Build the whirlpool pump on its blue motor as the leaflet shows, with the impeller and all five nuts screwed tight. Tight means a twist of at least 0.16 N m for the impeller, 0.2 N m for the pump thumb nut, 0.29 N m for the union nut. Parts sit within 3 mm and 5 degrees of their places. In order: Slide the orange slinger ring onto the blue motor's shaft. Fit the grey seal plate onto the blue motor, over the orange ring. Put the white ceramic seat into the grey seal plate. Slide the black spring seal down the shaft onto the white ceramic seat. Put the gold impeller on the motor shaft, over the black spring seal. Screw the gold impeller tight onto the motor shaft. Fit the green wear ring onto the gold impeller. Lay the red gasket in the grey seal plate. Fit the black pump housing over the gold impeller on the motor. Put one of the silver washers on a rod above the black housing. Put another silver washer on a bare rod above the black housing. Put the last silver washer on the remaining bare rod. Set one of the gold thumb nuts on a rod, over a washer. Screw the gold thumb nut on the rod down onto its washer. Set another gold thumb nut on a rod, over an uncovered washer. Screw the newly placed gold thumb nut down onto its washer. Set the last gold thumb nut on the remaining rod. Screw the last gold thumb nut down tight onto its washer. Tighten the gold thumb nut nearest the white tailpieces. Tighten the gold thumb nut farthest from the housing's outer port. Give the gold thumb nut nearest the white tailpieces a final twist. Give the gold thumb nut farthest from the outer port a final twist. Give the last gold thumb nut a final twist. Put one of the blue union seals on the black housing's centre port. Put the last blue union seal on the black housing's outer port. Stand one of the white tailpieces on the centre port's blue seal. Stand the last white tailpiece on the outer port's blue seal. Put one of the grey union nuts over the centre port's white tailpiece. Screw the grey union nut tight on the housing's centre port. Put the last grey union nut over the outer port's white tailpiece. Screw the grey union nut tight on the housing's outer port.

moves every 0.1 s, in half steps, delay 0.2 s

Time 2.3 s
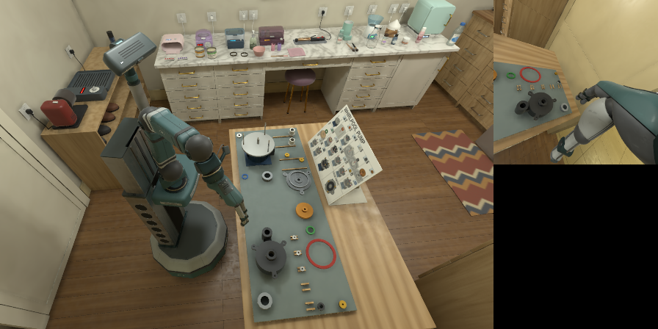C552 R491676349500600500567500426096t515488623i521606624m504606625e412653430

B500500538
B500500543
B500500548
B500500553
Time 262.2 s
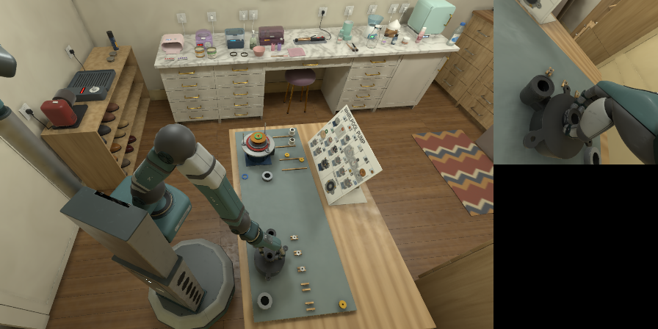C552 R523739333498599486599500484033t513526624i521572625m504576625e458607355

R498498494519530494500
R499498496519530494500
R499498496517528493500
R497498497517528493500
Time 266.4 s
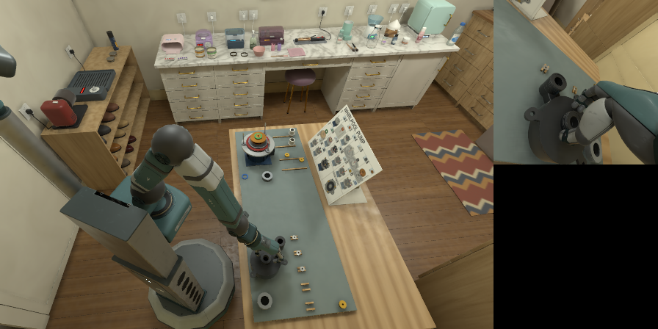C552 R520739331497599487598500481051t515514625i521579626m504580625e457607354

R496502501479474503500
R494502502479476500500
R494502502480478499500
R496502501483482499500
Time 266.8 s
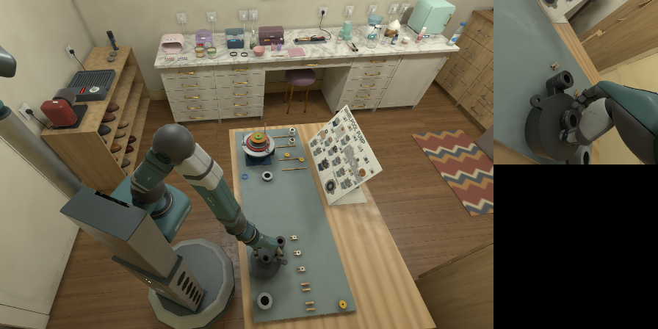C552 R520739331500596471600500501051t515514625i521579626m504580625e457607354

R497502500489488499500
R500500500494494500500
hold
hold
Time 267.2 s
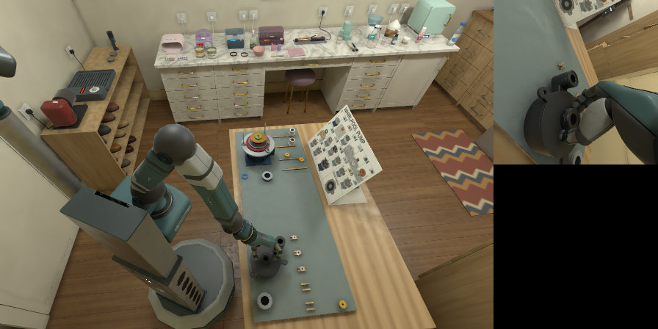C552 R519739331505592461599500513051t515514625i521579626m504580625e458607355

hold
Rt500506500i500495500m501495500
hold
Rt500506500i500494500m500495500
Rt500505500i500494500m500495500
Rt500504500i500494500m500495500
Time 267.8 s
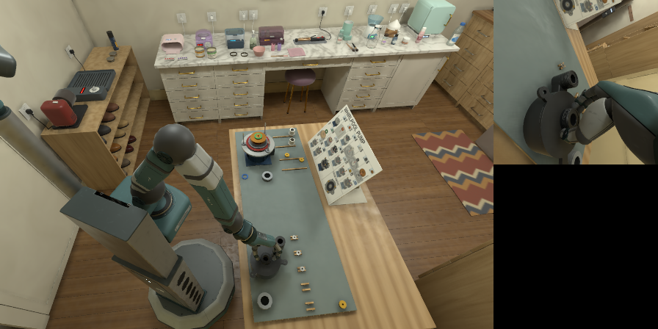C552 R519739331505592461599500514046t515517625i521577626m504577625e458607355

Rt500499500i500499500m500498500
Rt500510498i500493498m500498499
Rt501520495i500487496m500495498
Rt502528492i499482495m500492497
hold
Ri499482495m500491497
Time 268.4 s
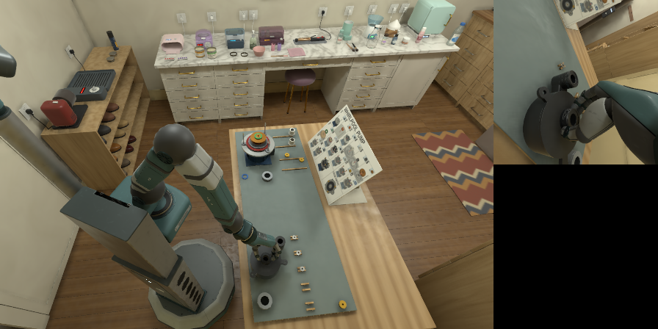C552 R519739331505592461599500514035t516522624i521571625m504572625e458607355

Rm501491498
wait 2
R500500500506506500500
R501498499511512501500
R503498497517520501500
R502498496521524500500
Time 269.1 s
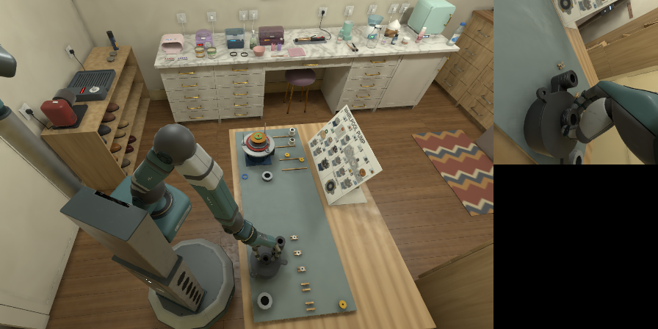C552 R519739331504593463599500510034t515522624i521571625m505572625e458607355

R502496496521528500500
R500496494521528500500
R500498494521530497500
R499498493520530496500
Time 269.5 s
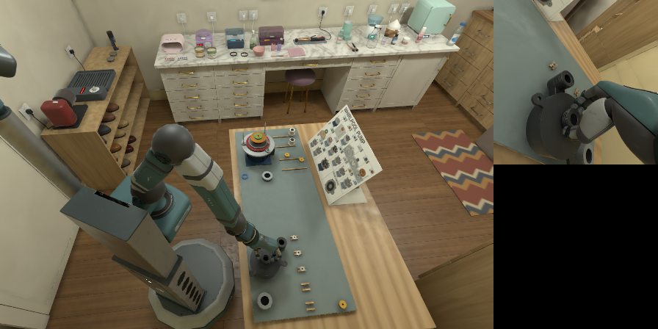C552 R519739331499597476600500495034t513522624i521570625m505572625e457607354

R499498493520530496500t506526492
R499498496519530494500
R499498496519530494500
R499498496519530491500
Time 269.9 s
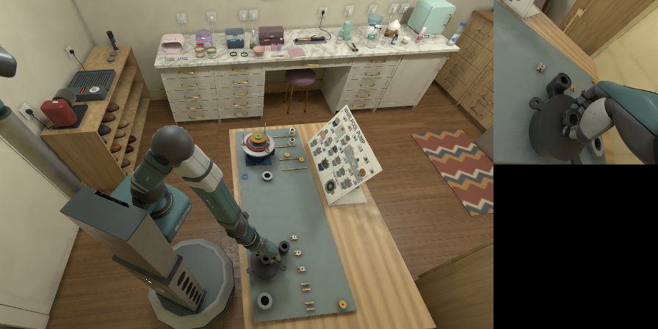C552 R520739330498600494595500470034t513523624i521570625m505572625e457607353

R498498494519530491500
R496498496518530490500
R495498497518530490500
R496498498518530487500
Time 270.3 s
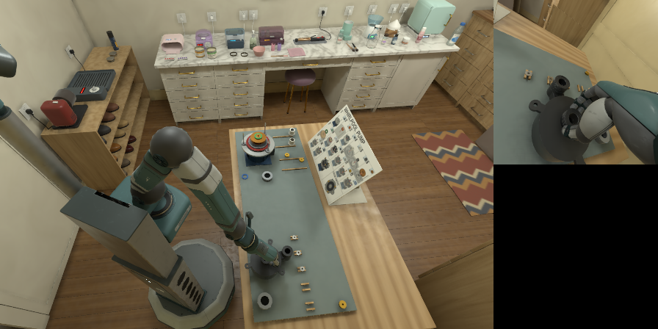C552 R520739330505600508586500449033t515523624i521570625m505572625e456607352

R496498498516528485500
R496500498516528485500
R496500498516528485500
R496500498515526484500
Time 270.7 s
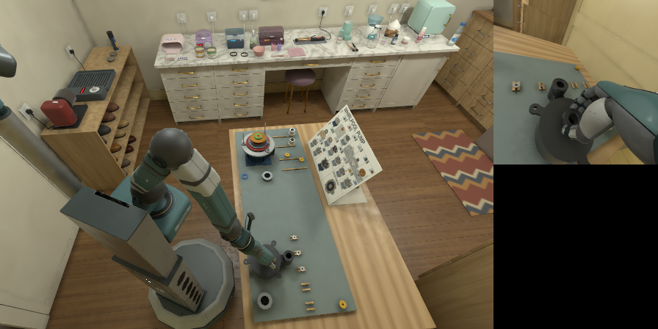C552 R519739330517597518573500432033t515523624i521570625m505572625e456607351

R496500498512520487500
R496498498508514491500
R497498500505508493500
Rt503519495i499487497m500493498
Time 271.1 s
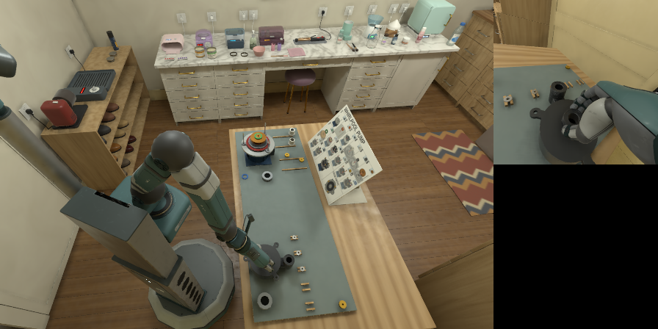C552 R519739329531592524561500420033t515523624i521570625m505572625e457608350

Rt501506499i500495499m500498499
Rt500499500i500501500m500501500
Rt500497500i500503500m500503500
Rt500496500i500505500m500505501
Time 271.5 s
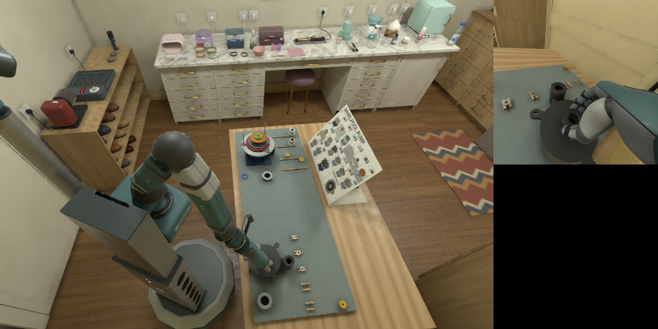C552 R519739329533591524559500419035t515522624i522571626m504573625e458608350

Rt500492500i500508500m500508501
Ri500506500m500504500
Rt500496500
hold
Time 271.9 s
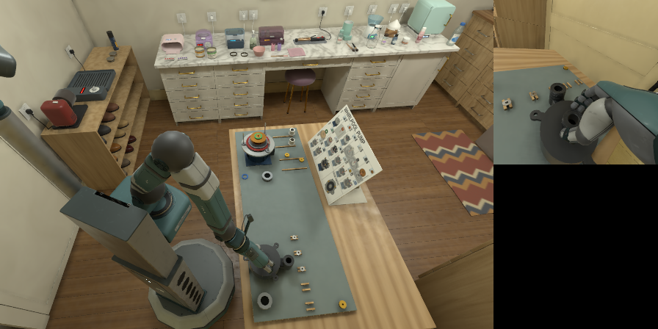C552 R519738329533591524559500419045t515518624i522576626m504578625e458608350

Rt500501500
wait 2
R501500501497494505500
R501500501492486509500
R503498500488480513500
R504498502486476515500
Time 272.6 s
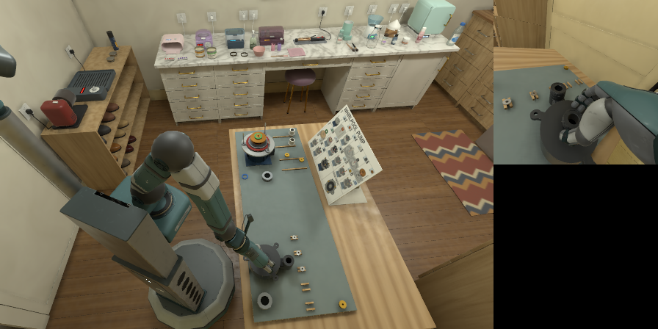C552 R519739330531592524560500420050t515514624i522579626m504579625e457608350

R503498503485474516500
R503498503485474516500
R503498503485474513500
R503500503484472512500
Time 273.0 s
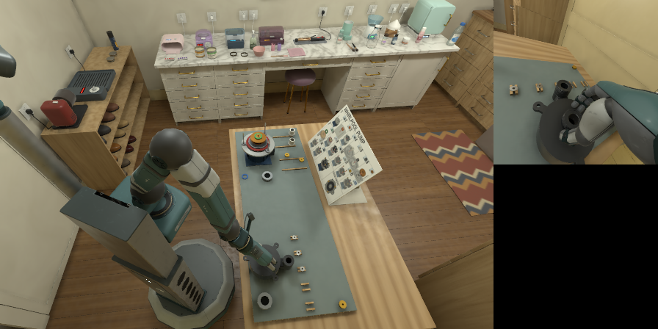C552 R519739330519596519571500430050t515514624i522580626m504579625e456607351

R503500503484472512500
R501500504482472510500
R501500504481470509500
R501500504483472507500
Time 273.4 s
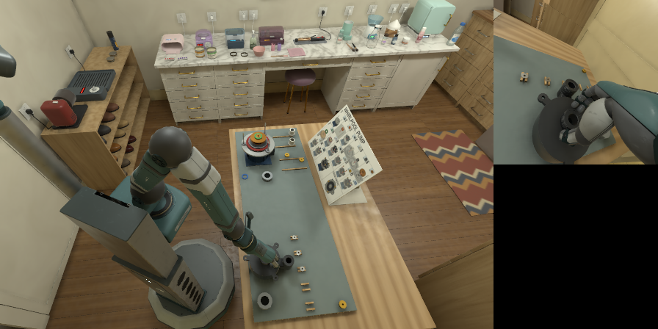C552 R519739330506599510584500446050t515514624i522580626m504579625e456607352

R500500506483472507500
R500500506481472506500
R500500506481472506500
R498500504483474505500
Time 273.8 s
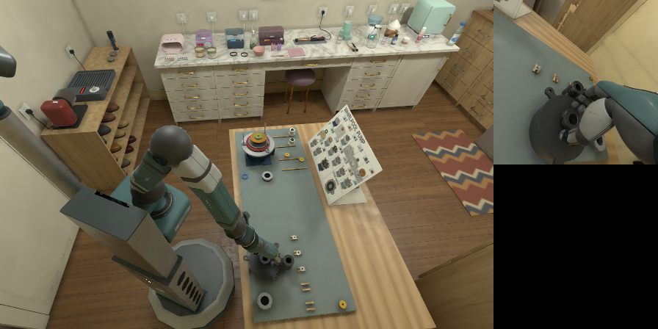C552 R519739330498600495595500468050t515514624i522580626m504579625e456606353

R500502503486480502500
R500500503490486501500
hold
R500500500499498501500
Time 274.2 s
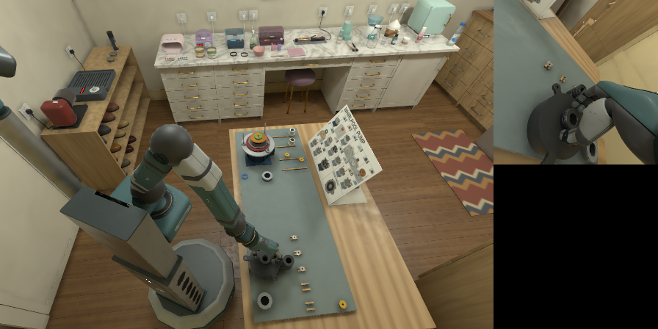C552 R519739330498598481599500487050t515514624i522580626m504579625e456606354

hold
R500500500
Rt500505500i499495500m500496500
hold
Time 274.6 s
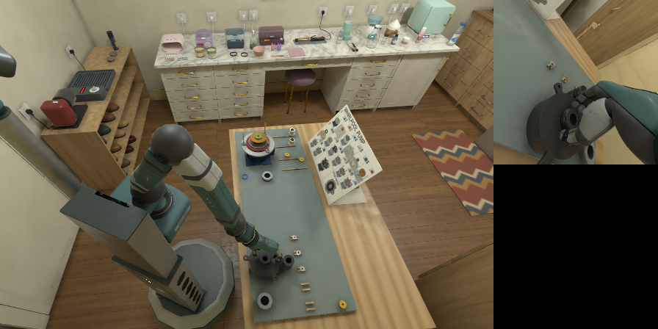C552 R519739330498598479600500490050t515514624i522580626m504579625e456606354

Rt500505500i500495500m500496500
Rt500504500i500494500m500496500
Rt500504500i500494500m500496500
Rt500504500i500494500m500496500
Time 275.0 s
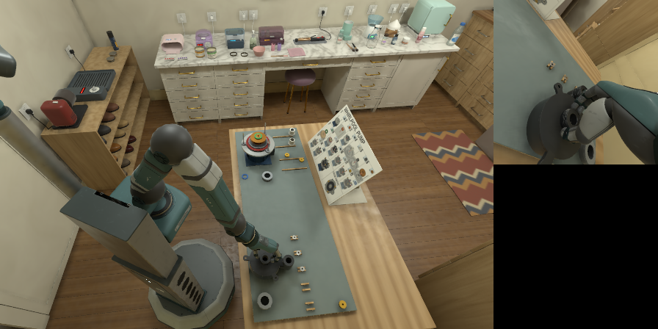C552 R519739330498598479600500490041t515519624i521574626m504575625e456606354

Ri500496499m500499500
Rt501513497i500491498m500497499
Rt502523494i499485496m500493498
Rt502525492i499483495m500492497
Rt502526492i499481494m500490497
Ri499481495
hold
Ri499482495
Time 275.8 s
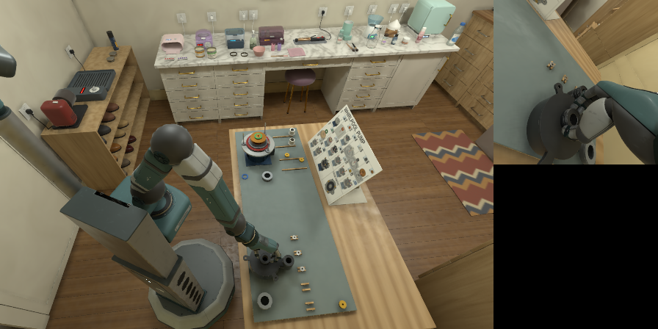C552 R519739330498598479600500490034t515523624i521570626m504572625e456606354

hold
R500500500500502500500
R499500499504506499500
R500498497510512499500
R500498497514520498500
R500498494516524497500
R499498493517526495500
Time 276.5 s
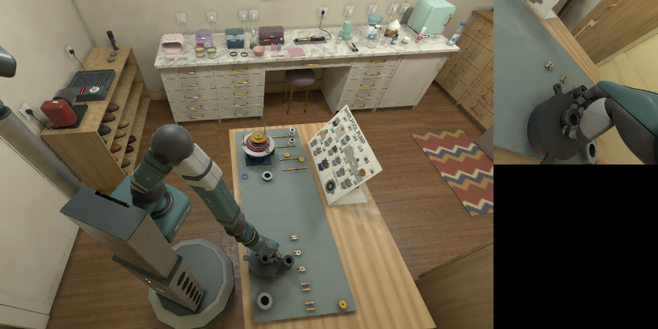C552 R519739331497598483599500485034t514523624i521570625m504572625e456606354

R498500494519528494500
R498500494519528494500
R498498494517528493500t505525493
R496498496517528493500
